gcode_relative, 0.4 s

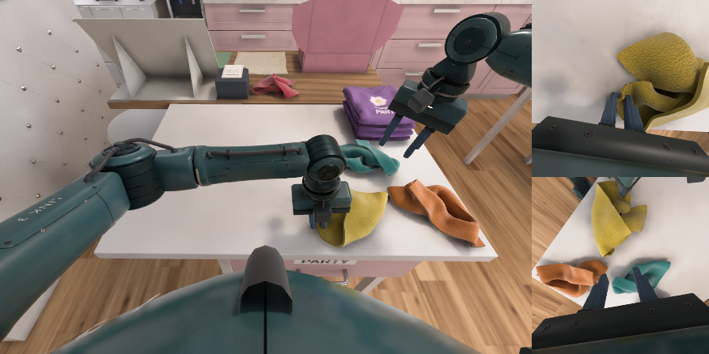R 483 -279 961, 1 14 -99, 57 81 12, 43. L 381 -122 814, 0 -13 -99, -3 -99 13, 13. Base. Head 0 49. Camera 107 0 1289, 66 0 -75, 0 -100 0

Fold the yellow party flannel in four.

T2 G91 G1 X-0.2 Y-4.2 Z0.8 A-5.1 B0.3 C-0.1 S6.2
